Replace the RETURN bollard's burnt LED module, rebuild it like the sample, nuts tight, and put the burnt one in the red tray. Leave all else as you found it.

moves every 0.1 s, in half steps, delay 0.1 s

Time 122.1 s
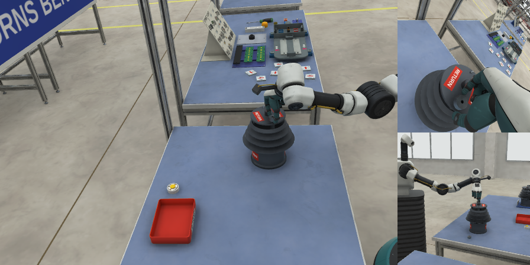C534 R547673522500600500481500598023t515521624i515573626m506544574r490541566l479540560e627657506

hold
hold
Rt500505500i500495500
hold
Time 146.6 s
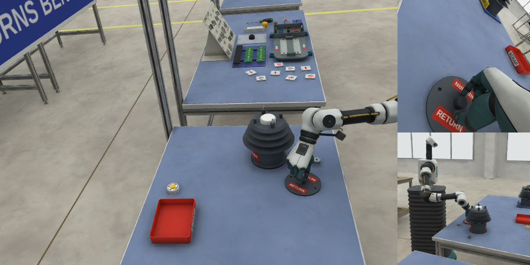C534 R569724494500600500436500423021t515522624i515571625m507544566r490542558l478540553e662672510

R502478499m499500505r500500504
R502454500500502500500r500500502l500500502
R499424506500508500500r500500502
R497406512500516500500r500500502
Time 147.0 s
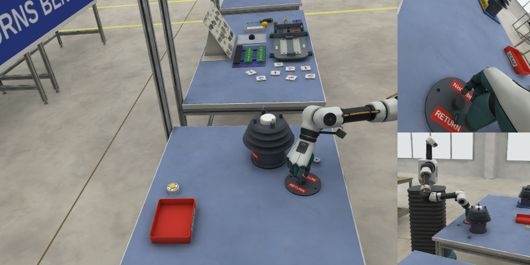C534 R569721494500600500436500424021t515521625i515573625m506543573r490541563l479539556e662670512

R491394521500522502500l500500502
R487392530500524500500r500499501
R481394539500524500500r500499501
R477398546500524500500l501500501
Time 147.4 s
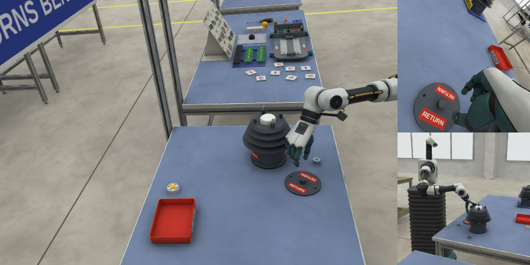C534 R567702498500600500426500432021t515521625i516573625m506543574r490541565l478539559e663654522

R476404552500524500500
R474406558500524500500
R473408562500524500500
R470410565500524500500
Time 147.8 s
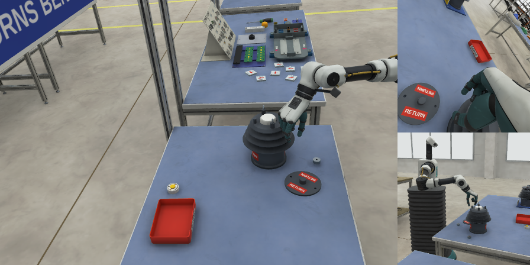C534 R562683508500600500416500445021t515521625i516573625m506543574r490540566l479539560e661642526

R468416568500524500500
R467424570502524500500
R466442574502524500500
R467464572502520500500
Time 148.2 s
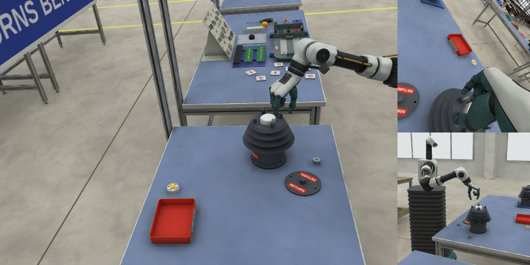C534 R555665524500600500408500462021t515521625i516573625m506543574r490540566l479539560e648646520

R475496556500518500500
R484526533502514499500
R494538517502510499500
R499532506502506500500
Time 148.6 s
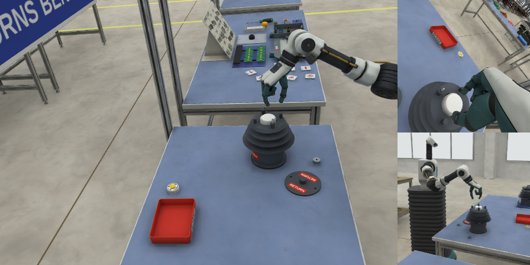C534 R550665534500600499404500472021t515521625i516573625m506543574r490540566l479539560e641647515

R504516501
hold
hold
R503496497500502500500
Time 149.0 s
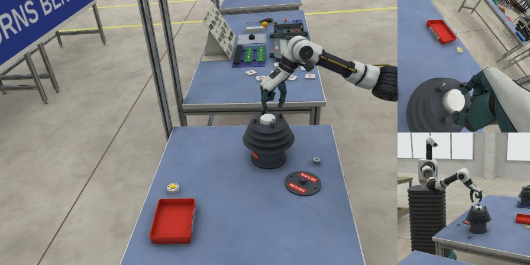C534 R550670535500600500403500475021t515521625i516573625m506543574r490540566l479539560e643649515

hold
hold
R502496499
hold
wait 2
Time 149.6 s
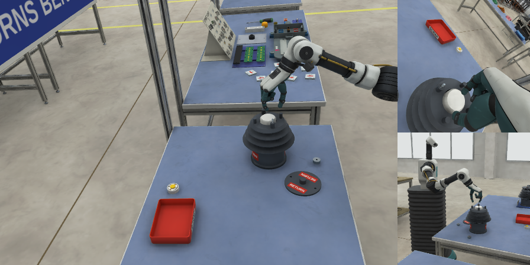C534 R550670535500600500403500475021t515521625i516573625m506543574r490540566l479539560e643649515

Rt500494501i500507502m500501508
Rt499483502i502516502m499507528
Rt500473500i506526500m499533546
Rt500473497i506524498m499557541
Ri506517497m501548523
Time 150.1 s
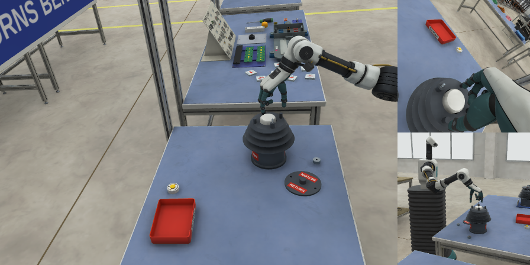C534 R550670535500600500403500475061t515501626i519594627m505560613r490540566l479539560e643649515

Rm502531504
Rm501514500
hold
Rt500499500m500504500
